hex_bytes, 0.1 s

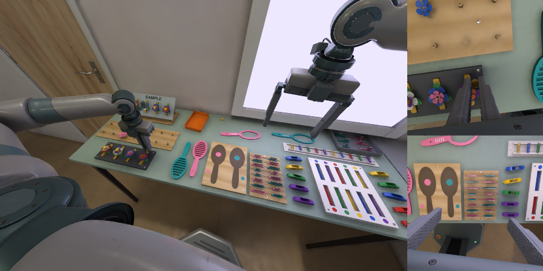R 268 297 306, 0 100 0, 93 0 -36, 128. L -277 533 409, 1 100 0, 98 -1 -22, 14. Base. Camera 593, 0 74 68, 100 0 0

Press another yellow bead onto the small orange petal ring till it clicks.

8008008008008008000007EB7DD7F4800800800FFF800800800
